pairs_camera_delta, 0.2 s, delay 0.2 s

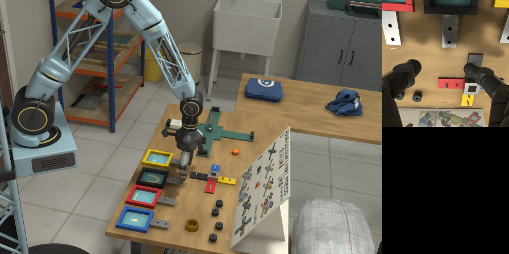R -16 152 1717, -7 85 53, 21 -50 84, 68, tips 0 -51 176, 30 122 160, 0 40 178, -30 124 157. Base. Camera 1117, 7 -85 -52

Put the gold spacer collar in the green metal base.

position x=+14 y=+69 z=-99 rotation rx=-0.5 ry=+1.0 rz=+0.6 grip=+1 thumb thumb_x=+0 thumb_y=+4 thumb_z=+0 index index_x=+0 index_y=+3 index_z=-3 middle middle_x=+0 middle_y=+4 middle_z=+0 ring ring_x=+0 ring_y=+1 ring_z=-1 | base forward=+0 left=+0 turn_left=+0.0
